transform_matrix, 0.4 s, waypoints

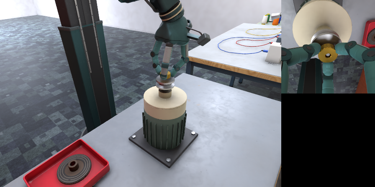R 550 -238 996, -11 -11 -99, -64 -75 16, 26, tips 0 -22 151, 18 11 152, -18 10 151. Base. Camera 774 -670 1224, -51 68 -53, 82 57 -5
matrix: 0.762 -0.639 -0.107 0.550 -0.648 -0.753 -0.115 -0.238 -0.008 0.157 -0.988 0.996; gripper: 0.026; thumb: 0.000 -0.022 0.151; index: 0.018 0.011 0.152; middle: -0.018 0.010 0.151
base: 0.000 0.000 0.000

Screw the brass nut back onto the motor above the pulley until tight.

matrix: -0.107 -0.982 -0.154 0.549 -0.994 0.105 0.021 -0.238 -0.004 0.155 -0.988 0.997; gripper: 0.012; thumb: 0.000 -0.013 0.148; index: 0.008 0.004 0.146; middle: -0.006 0.003 0.145
